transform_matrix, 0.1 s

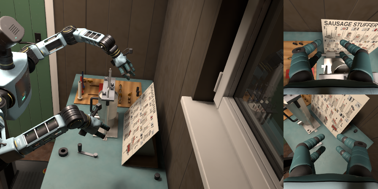R 534 -291 1079, 46 54 -71, 76 -64 0, 28, tips 19 -22 131, 19 22 131, -19 22 131, -19 -23 131. L 660 141 1113, 65 -5 -76, -2 -100 5, 43, tips 19 30 131, 19 -29 131, -19 -32 131, -19 32 131. Base. Camera 571 -1144 1870, 11 82 -57, 99 -4 13
right matrix: 0.457 0.764 0.455 0.534 0.544 -0.645 0.537 -0.291 0.704 0.002 -0.710 1.079; gripper: 0.028; thumb: 0.019 -0.022 0.131; index: 0.019 0.022 0.131; middle: -0.019 0.022 0.131; ring: -0.019 -0.023 0.131
left matrix: 0.763 -0.016 0.646 0.660 0.021 -0.999 -0.049 0.141 0.646 0.051 -0.762 1.113; gripper: 0.043; thumb: 0.019 0.030 0.131; index: 0.019 -0.029 0.131; middle: -0.019 -0.032 0.131; ring: -0.019 0.032 0.131
base: 0.000 0.000 0.000

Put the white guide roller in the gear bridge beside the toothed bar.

right matrix: 0.456 0.764 0.456 0.534 0.544 -0.645 0.537 -0.291 0.705 0.003 -0.709 1.080; gripper: 0.029; middle: -0.019 0.023 0.131
left matrix: 0.706 -0.011 0.708 0.631 0.010 -1.000 -0.025 0.093 0.708 0.025 -0.705 1.157; index: 0.019 -0.030 0.131; middle: -0.019 -0.019 0.129; ring: -0.019 0.019 0.129
